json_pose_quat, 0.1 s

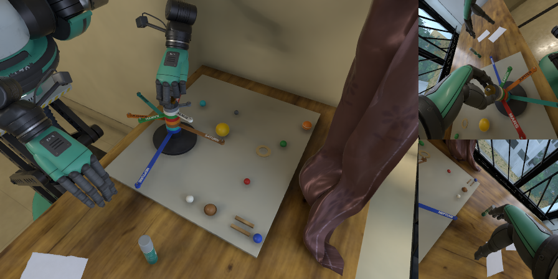R 462 -119 172, 0 0 -100, 100 0 0, 96, tips 15 -12 123, 21 106 124, 4 106 125, -13 107 122, -28 104 102. L 448 183 167, 0 1 -100, -29 96 1, 21, tips 16 -29 124, 24 -64 125, 6 -65 125, -10 -41 57, -22 -41 53. Base. Camera 835 -269 641, -34 58 -74, 86 50 0
{"right": {"position": [0.462, -0.119, 0.172], "rotation": [0.002, -0.707, -0.707, -0.001], "gripper": 0.096, "thumb": [0.015, -0.012, 0.123], "index": [0.021, 0.106, 0.124], "middle": [0.004, 0.106, 0.125], "ring": [-0.013, 0.107, 0.122], "little": [-0.028, 0.104, 0.102]}, "left": {"position": [0.448, 0.183, 0.167], "rotation": [0.002, 0.147, -0.989, -0.004], "gripper": 0.021, "thumb": [0.016, -0.029, 0.124], "index": [0.024, -0.064, 0.125], "middle": [0.006, -0.065, 0.125], "ring": [-0.010, -0.041, 0.057], "little": [-0.022, -0.041, 0.053]}, "base": [0.000, 0.000, 0.000]}

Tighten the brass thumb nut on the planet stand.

{"left": {"position": [0.448, 0.182, 0.168], "rotation": [0.000, -0.093, -0.996, -0.005], "gripper": 0.006, "thumb": [0.017, -0.045, 0.119], "index": [0.022, -0.056, 0.123], "middle": [0.006, -0.058, 0.122], "ring": [-0.010, -0.042, 0.056], "little": [-0.021, -0.041, 0.051]}}
